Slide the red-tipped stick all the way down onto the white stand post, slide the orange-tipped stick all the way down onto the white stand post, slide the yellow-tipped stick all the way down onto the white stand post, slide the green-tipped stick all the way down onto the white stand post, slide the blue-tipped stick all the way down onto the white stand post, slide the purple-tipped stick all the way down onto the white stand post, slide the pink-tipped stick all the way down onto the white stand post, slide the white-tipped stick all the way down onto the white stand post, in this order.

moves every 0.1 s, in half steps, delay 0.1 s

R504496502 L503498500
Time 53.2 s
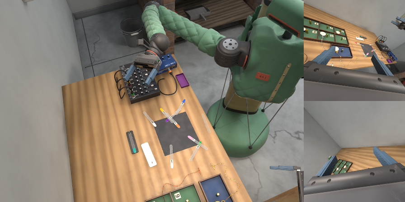C556 R470678391453516413419532550110e485709558 L595715296407532517508471596110e765725318

R504494502 L502496503
R503490500e493492490 L502490503e494498499
R501484502e494486492 L502484503e494492499
R502476503e495478493 L503476500e493482497
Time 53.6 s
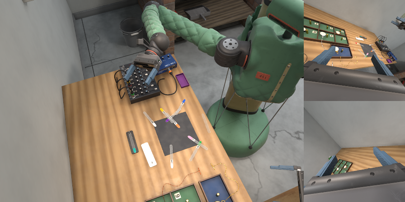C556 R470677391453516413420532550110e485709558 L595714296407532517508471596110e765725318

R502470503e495472493 L503472500e493476497
R503462500e491468491 L503464500e493472497
R503458500e490462490 L502458503e493466497
R504452502e491456491 L502452503e493460497
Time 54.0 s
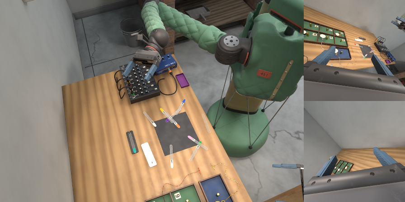C556 R470670391453516413420533550110e485703558 L595708296407532517508471596110e765719318

R504446502e493452490 L502446503e494456499
R504444502e492452489 L503446500e493458497
R504448502e491458491 L503450500e493460497
R501452502e493456490 L503452500e493458497
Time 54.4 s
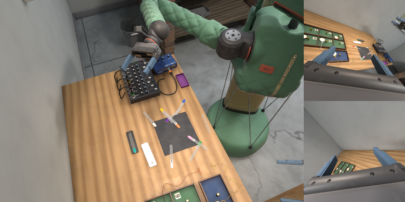C556 R470660391453516413420532550110e485694558 L595697296407532517508471596110e765710318

R501456502e494456492 L502456503e496460498
R504458502e494460492 L502458503e494466499
R504462502e494464492 L504462502e494470499
R504466502e493466493 L503464500e493472497
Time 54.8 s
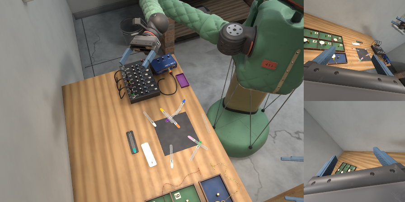C556 R470651391453516413420533550110e485685558 L595688296407532517508471596110e765701318

R504458502e491462491 L503458500e493466497
R504450502e493454490 L501452502e493458497
R502454503e494458492 L504456502e493462497
R502464503e493466490 L504466502e493472497
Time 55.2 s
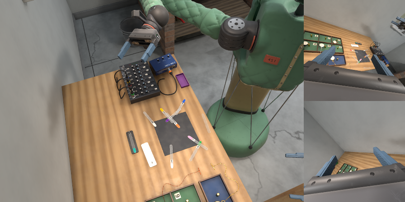C556 R470644391453516413420532550110e485677558 L595681296407532517508471596110e765692318

R503458500e490462490 L504458502e493466497
R503452500e492454489 L501452502e493460497
R504452502e494452492 L501452502e493460497
R505454504e494456492 L502456503e493462497
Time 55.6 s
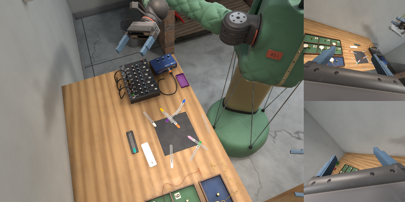C556 R470636391453516413420532550110e484669557 L595673296407532517508471596110e765684318

R504458502e493460490 L504460502e494466499
R503458500e491460491 L504458502e493464497
R501458502e491460491 L503458500e493464497
R502452503e493456490 L503452500e493460497
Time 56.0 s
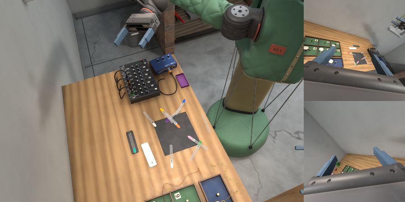C556 R470626391453516413419532550110e485660558 L595663296407532517508471596110e765676318

R504452502e491458491 L504454502e493462497
R504458502e493458490 L502458503e493464497
R504462502e493462490 L502462503e493466497
R504462502e491464491 L504462502e493470497
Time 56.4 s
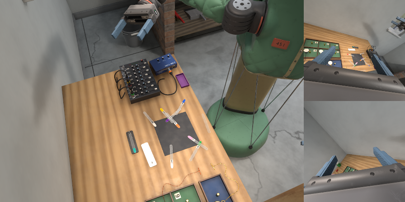C556 R470618391453516413420532550110e485651558 L595655296407532517508471596110e765667318

R504456502e491460491 L504458502e493466497
R504452502e493454493 L504454502e493460497
R502450503e493454490 L502450503e492456499
R502450503e493454490 L504452502e492458499
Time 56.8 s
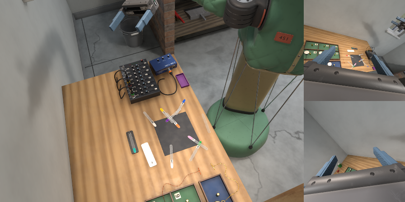C556 R470609391453516413420532550110e485643558 L595646296407532517508471596110e765658318

R504456502e493458490 L504458502e492466499
R504462502e490464490 L503464500e492470496
R504460502e490462490 L503460500e492466496
R504450502e490454490 L501450502e492458496
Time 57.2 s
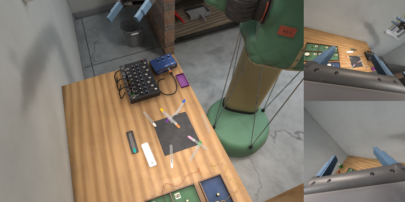C556 R470602391453516413420532550110e485634558 L595639296407532517508471596110e765650318

R504450502e492450489 L502450503e493458497
R504450502e491452491 L505450504e493458497
R504448502e491452491 L504450502e493458497
R504452502e492454489 L504452502e492460499
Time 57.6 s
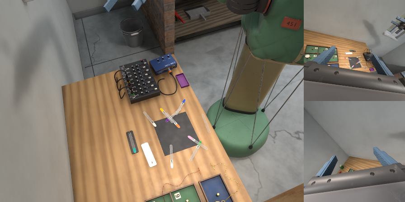C556 R470591391453516413420533550110e485625558 L595628296407532517508471596110e765640318

R502454503e493456490 L504454502e492460499
R502458503e494456492 L504458502e493462497
R504460502e493460490 L501462502e492466499
R504466502e491462491 L502468503e493470497
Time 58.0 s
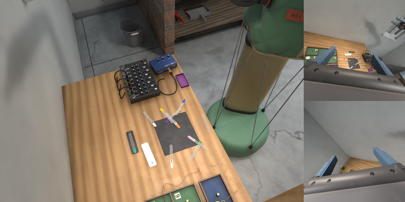C556 R470582391453516413420532550110e485615558 L595619296407532517508471596110e765631318

R504474502e491470491 L504474502e495478496
R505480504e493480490 L504482502e493488497
R505488504 L504492502e489498495
hold
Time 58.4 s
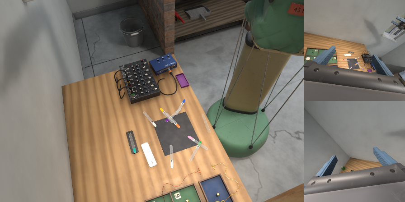C556 R471578391453516413420532550110e485609559 L595615296407532517508471596110e765625318

hold
hold
hold
R505518489
R506546474
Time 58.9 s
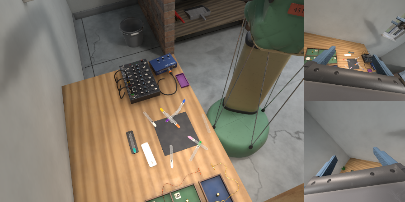C556 R470578391453516413420532550110e485609559 L595615296407532517508471596110e765625318

R508576455504496499500 L503496500
R508594445510494497500
R510604441515492497500
R510606441518490497500
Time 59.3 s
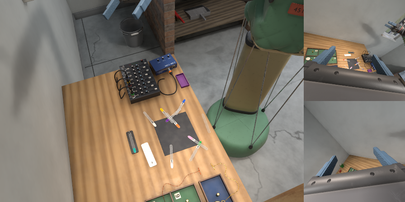C556 R471596381456521413418531549110e481610553 L595615296407532517508471596110e765625318

R511602443520488498500
R512602445523486498500
R514606446523486498500
R514610451523486498495
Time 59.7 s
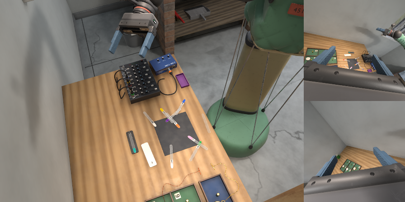C556 R473619368464535413414525545110e473608542 L595615296407532517508471596110e765625318

R516610457523484498500
R521614461525484497500
R524612468524484500495
R526616472524484500500
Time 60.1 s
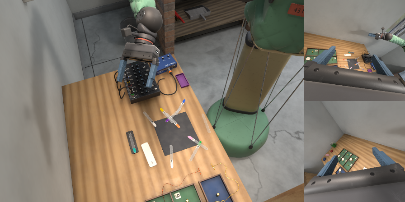C556 R476644358474550417410519539100e467608530 L595615296407532517508471596110e765625318

R528614478524484500495
R528616480523484501500
R530616486523482501495
R532618490523482501500
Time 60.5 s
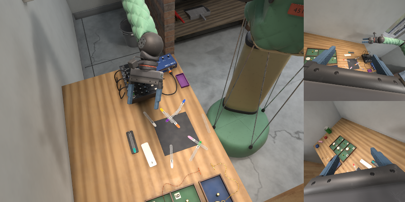C556 R481670353484563424406512531090e461611518 L595615296407532517508471596110e766625318

R534616493524484503495
R537618496524482503500
R538618502524482503495
R539616507524482503500
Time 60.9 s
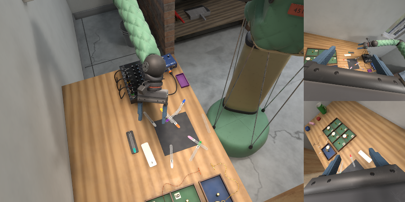C556 R488695351492575435402507519080e457617505 L595615296407532517508471596110e766625318

R539614509522482504495
R541616513522482504500
R539614514520484503495e492550433
R543616516517486503500e494550433
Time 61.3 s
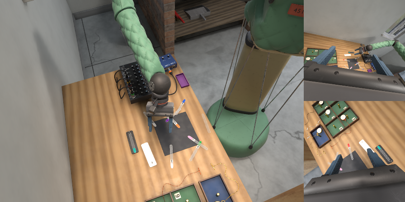C556 R495720353498585447400502507070e455626494 L595615296407532517508471596110e766625318

R540610518512490504495e496546439
R539602521510492503500e499548447
R528574515504496502495
R522550511
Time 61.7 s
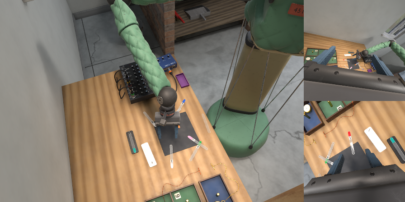C556 R503744356500589454400500500060e454634483 L595615296407532517508471595110e766625318

R512522506500500500495
R505504504
R502496503500500500495
hold
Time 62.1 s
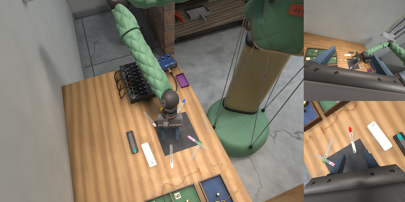C556 R505749357500589454400500500050e454638481 L595615296407532517508471596110e766624318

R503496500500500500495
hold
R503496500500500500495
R504494502
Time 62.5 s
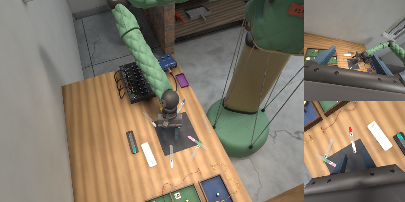C556 R505748357500589454400500499045e454638481 L595615296407532517508471596110e766625318

hold
hold
hold
R503516490500500500495
R503538480
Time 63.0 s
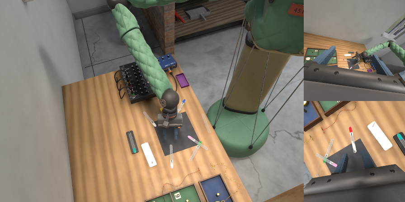C556 R505748357500589454400500499040e454638481 L595615296407532517508471596110e766625318

R504556475500500500495
R503562473
R505552482500500500495
R504534492
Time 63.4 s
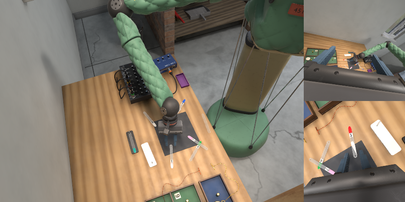C556 R506757353500589455400500499030e455645474 L595615296407532517508471596110e766625318

R503516500498500501495
R504508502
R502502503
hold
